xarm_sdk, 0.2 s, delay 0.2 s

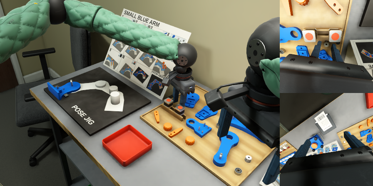R 526 -331 299, 0 0 -100, 32 95 0, 110. L 832 52 39, 0 0 -100, 26 96 0, 34. Base. Camera 161 -435 663, 56 59 -58, 73 -68 1
right.set_servo_cartesian([525.6, -331.3, 299.1, -179.9, 0.0, 161.6])
right.set_gripper_position(850)
left.set_servo_cartesian([832.4, 51.8, 38.5, 179.9, 0.0, 164.7])
left.set_gripper_position(260)
base.move(0.0, 0.0, 0.0)

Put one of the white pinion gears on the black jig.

right.set_servo_cartesian([525.6, -331.4, 298.9, -179.9, 0.0, 161.6])
left.set_servo_cartesian([832.8, 51.7, 26.7, 179.8, -0.1, 164.7])
